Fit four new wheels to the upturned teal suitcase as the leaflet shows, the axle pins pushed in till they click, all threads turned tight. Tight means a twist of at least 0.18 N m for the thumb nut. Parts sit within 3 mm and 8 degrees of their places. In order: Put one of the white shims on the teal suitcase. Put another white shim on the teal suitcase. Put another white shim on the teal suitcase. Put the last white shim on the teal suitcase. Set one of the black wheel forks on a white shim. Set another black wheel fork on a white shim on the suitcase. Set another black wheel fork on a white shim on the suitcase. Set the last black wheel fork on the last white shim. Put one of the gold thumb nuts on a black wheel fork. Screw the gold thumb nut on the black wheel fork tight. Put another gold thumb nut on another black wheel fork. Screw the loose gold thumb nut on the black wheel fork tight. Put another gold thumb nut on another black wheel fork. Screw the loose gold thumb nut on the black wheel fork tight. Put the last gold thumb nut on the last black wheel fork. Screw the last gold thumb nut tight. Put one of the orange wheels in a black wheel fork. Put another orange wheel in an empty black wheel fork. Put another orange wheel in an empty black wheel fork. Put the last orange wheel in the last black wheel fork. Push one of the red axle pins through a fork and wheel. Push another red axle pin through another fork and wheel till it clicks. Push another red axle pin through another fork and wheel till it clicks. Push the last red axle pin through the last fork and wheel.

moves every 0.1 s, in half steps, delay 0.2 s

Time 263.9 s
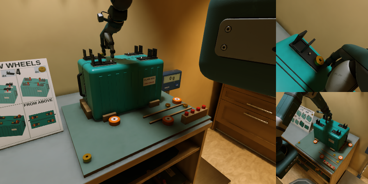C524 R465531428502600497440503580044t515507624i514587626m506544574e521415359

Ri501498500
hold
Ri502499500
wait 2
R499500484500498500500
R497500472500496500500
R487500468500494500500
R475500475500494500500
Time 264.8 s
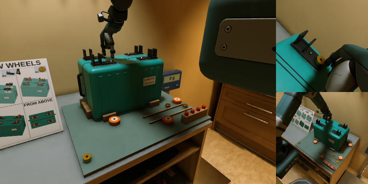C524 R466531425502600497440503580043t515507624i514586625m506544574e521413358

R464502487500494500500
R463502502500494500500i502504500
R468502517i502507500
R478500529500500500500i501508499
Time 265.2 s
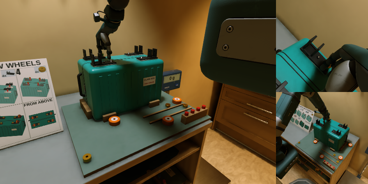C524 R460531422502600497437503577041t515507624i516581626m506544574e519414356

R494500534500502500500i499509499
R509500533500504500500i499507499
R522500522500506500500i498502500
R529500511500506500500i498499500
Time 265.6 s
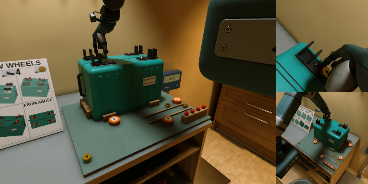C524 R458531428502600497438504578045t515507624i517590625m506544574e518418359

R535500499500506500500i499497500
R536500488i499496501
R526500470500500500500i500495501
R509500459500496500500
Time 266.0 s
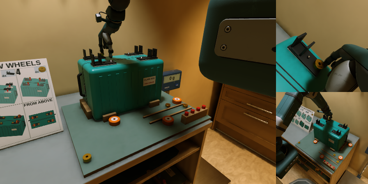C524 R465531429502600497441503580045t515507624i515589625m506544574e521415359

R489500461500494500500
R471500472500492500500i501500500
R461500490500494500500
R458500506500494500500i500501500
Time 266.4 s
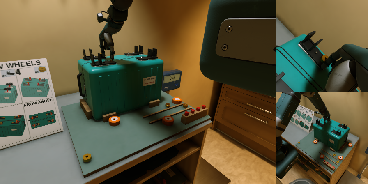C524 R464531421502600498438503578043t515507624i515586626m506544574e521412356

R466500518
R482502527500500500500
R500500532498504501500
R517500532500506500500
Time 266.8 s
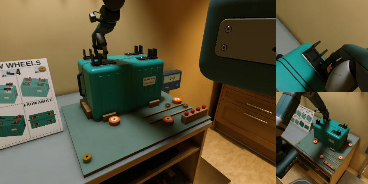C524 R457531424502600498436503577043t515507624i515586626m506544574e518416357

R530500528500508500500
R539500521500508500500
R529500511
R514500504i499495500
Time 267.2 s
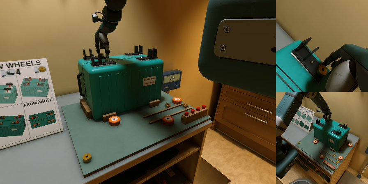C524 R461531430502600497440503580045t515507624i515590625m506544574e520417359

hold
Ri500499500
hold
hold
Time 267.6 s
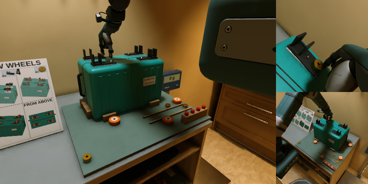C524 R463531430502600498440503580043t515507624i514586625m506544574e520417360

R502500499
R503500501
hold
Ri501500500
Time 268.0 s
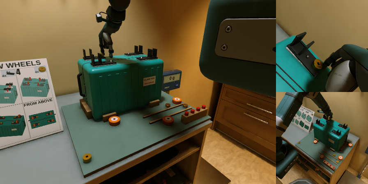C524 R463531430502600498440503580043t515507624i515586626m506544574e521417360

hold
hold
R512500492500502500500
R521500480
R519500468500500500500
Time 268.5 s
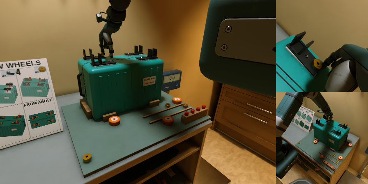C524 R464531430502600498440503580043t515507624i516587626m506544574e521416360

R506500462500496500500
R487500462500494500500i499500500
R471500470500492500500
R462500488500494500500
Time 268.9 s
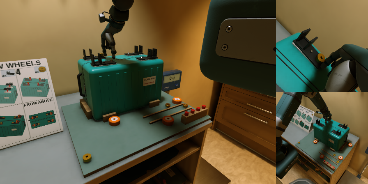C524 R466531424502600498439503579044t515507624i516587625m506544574e521412357

R460500505500494500500
R467500520
R480500528500500500500
R501500534498504501500
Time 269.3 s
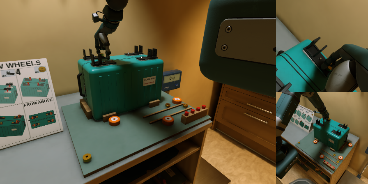C524 R459531422502600498436503577043t515507624i515586626m506544574e518415357

R518500534498506501500i500501500
R532502527500508500500
R539500521500508500500
R535500511500506500500i499496500
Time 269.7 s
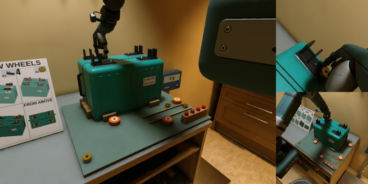C524 R459531428502600497438503578045t515507624i516590625m506544574e519417359

R521498506i500496500
R492500509
R468500513500498500500
R457502498500494500500
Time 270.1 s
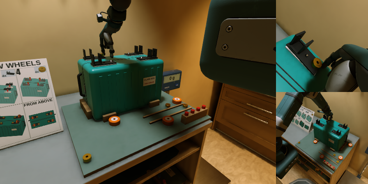C524 R464531431502600497441503580043t515507624i515587625m506544574e521417360

R461500477500492500500i500501500
R480500460500492500500
R499498458
R509500482i500499500
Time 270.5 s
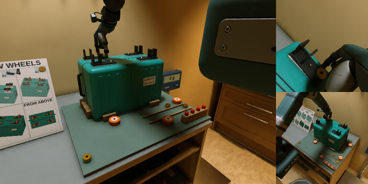C524 R456531429502600497437503578043t515507624i515587625m506544574e517418359

R513500513500502500500
R520502527500506500500
R529500528500508500500
R525500519
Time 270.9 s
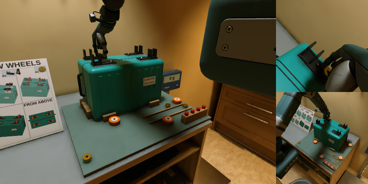C524 R458531427502600498437503578044t515507624i516588625m506544574e518417358

Ri499495500
Ri499495500
Ri500496500
R501500502t500505500i500497500
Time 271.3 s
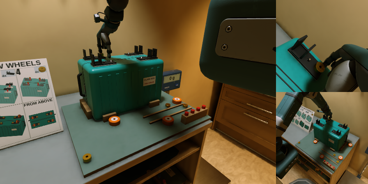C524 R461531430502600498439503579044t515507624i515588625m506544574e520417360

R495500510505490496500i501499500
R489500516512480492500t500505500
R484500514515474489500t500504500
R483502506515472489500t500504500
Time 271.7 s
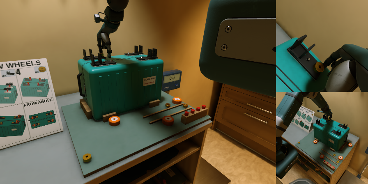C524 R461531431504600501436502577040t515511624i515587625m506544574e519418360

R484500497515472489500
R484500495516474490500t500503500
R485500501516474490500t500503500
R487502506515476489500
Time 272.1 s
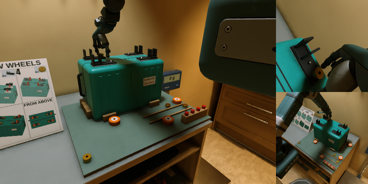C524 R457531433511599513422500562036t515515624i515587625m506544574e517420360

R492500507510484492500t500501500i500495500
Rt500507499i500488500m500500498
Rt500502500i500494500m500499500
Rt500502500i500495500m500500501
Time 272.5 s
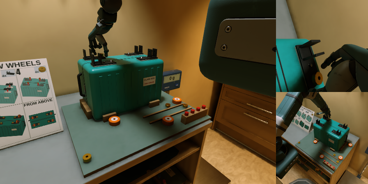C524 R455531434514596524414500551032t515517624i515584625m506544574e516421360

Rt500501501i500495500m500500501
Ri500495500
Rt500503500i500496500
Rt500504500i500496500
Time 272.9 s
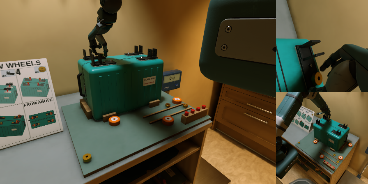C524 R455531434514596524414500551024t515520624i515576625m506543575e516421360

Rt500504500i500496500
Rt500504500i500496500
Rt500504500i500496500
Rt500504500i500496500
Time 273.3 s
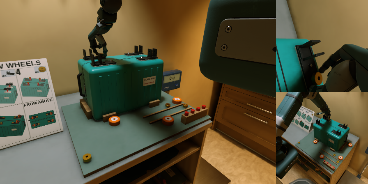C524 R455531434514596524414500551018t515524624i516571625m506543574e516421360

Rt500504500i500496500
Rt500505500i500496500
Rt500506499i500496500
Rt500507499i500496500
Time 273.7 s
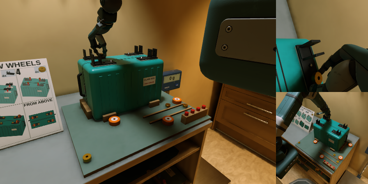C524 R455531434514596523414500551014t515526625i516567625m506543574e516420360

Ri500501500
R500502500499502503500t500508498i500494498m500500499
R501502502492512507500t501515496i501486496m500500497
R499500504485522511500t503521493i503479493
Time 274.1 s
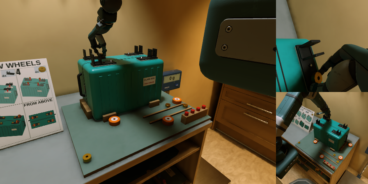C524 R455531434514596523414500551011t515529625i516565625m506543574e516420360

R499500504483528512500m500500497
R501500504484530514500t503522492m500500497
R503500503484530516500t503516495i502487496m500500497
R503500503484530516500t504510498i501493498m500500497
